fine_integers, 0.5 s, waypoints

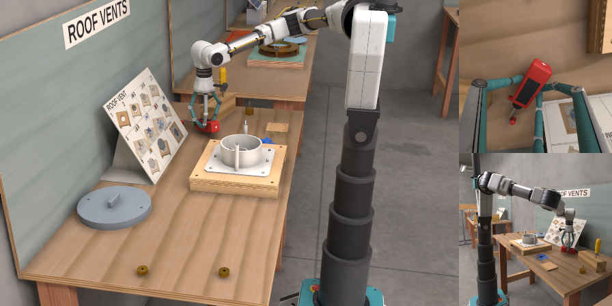R 577 -332 41, 0 0 -100, 60 80 0, 29, tips 0 -36 198, 4 13 193, -4 13 194. Base. Camera 63 1518 850, 20 -88 -43, -98 -22 0
57653,-33215,4080,9962,29785,-22,2854,0,-3570,19754,370,1260,19330,-401,1256,19424,0,0,0

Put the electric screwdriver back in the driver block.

57700,-33230,5446,9951,29782,-71,3919,0,1590,17975,-2326,-1886,17334,2496,-1990,17224,0,5,0
